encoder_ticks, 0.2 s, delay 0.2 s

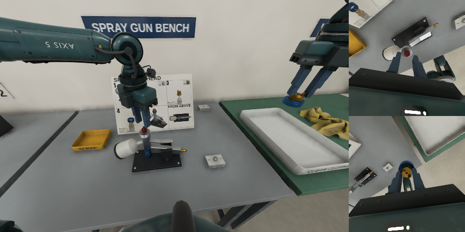R joints 131 56 -104 88 -67 111 -134, 440 -335 316, 0 1 -100, -22 -98 -1, 28. L joints 128 34 -112 107 -60 83 -148, 409 125 214, 0 0 -100, -54 -84 0, 31. Torso joints 363. Base. Camera 116 5 456, 80 4 -60, 5 -100 0
3535,2680,869,3046,1280,3307,528,28,3505,2439,778,3263,1365,2993,365,31,363,0,0,2048

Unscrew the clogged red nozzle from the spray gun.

3535,2680,869,3046,1280,3307,528,0,3472,2446,766,3295,1326,2959,362,28,363,0,0,2048
